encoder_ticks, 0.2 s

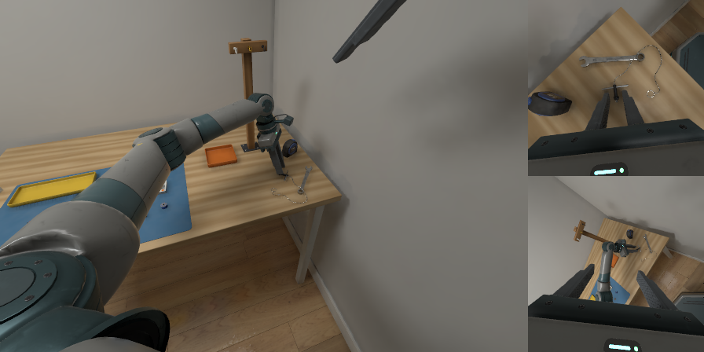R joints 141 13 -92 98 -69 59 -62, 515 158 541, 46 50 -73, -24 -72 -65, 100. L joints 71 41 -65 68 86 -85 -53, 743 313 38, 7 -30 -95, -97 -24 0, 30. Torso joints 649. Camera 129 43 583, 66 37 -66, 49 -87 0
3650,2199,997,3168,1260,2722,1337,100,2855,2510,1306,2826,3028,1086,1450,30,649

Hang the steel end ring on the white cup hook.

3650,2199,997,3167,1260,2722,1337,100,2867,2510,1299,2842,3032,1052,1371,30,649
